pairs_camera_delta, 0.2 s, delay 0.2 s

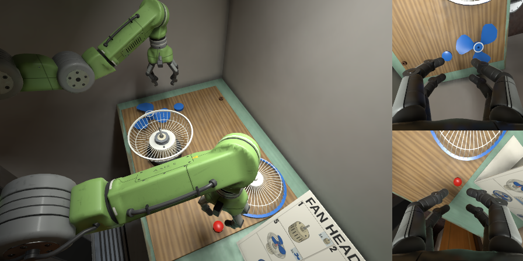R 68 211 546, 1 64 77, 86 39 -34, 33, tips 19 -24 147, 18 25 147, -18 25 147, -18 -25 147. L -131 -208 854, 0 64 76, -100 7 -6, 50, tips 19 33 146, 18 -33 147, -18 -32 147, -18 33 147. Base. Camera 1505, -1 -64 -76

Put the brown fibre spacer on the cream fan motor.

R: position x=+0 y=+19 z=+23 rotation rx=+0.1 ry=+0.0 rz=+0.1 grip=+1 thumb thumb_x=+0 thumb_y=+0 thumb_z=+0 index index_x=+0 index_y=+0 index_z=+0 middle middle_x=+0 middle_y=+0 middle_z=+0 ring ring_x=+0 ring_y=+0 ring_z=+0 | L: position x=+0 y=+19 z=+23 rotation rx=+0.0 ry=+0.1 rz=+0.0 grip=-1 thumb thumb_x=+0 thumb_y=+0 thumb_z=+0 index index_x=+0 index_y=+0 index_z=+0 middle middle_x=+0 middle_y=+0 middle_z=+0 ring ring_x=+0 ring_y=+0 ring_z=+0 | base forward=+0 left=+0 turn_left=+0.0
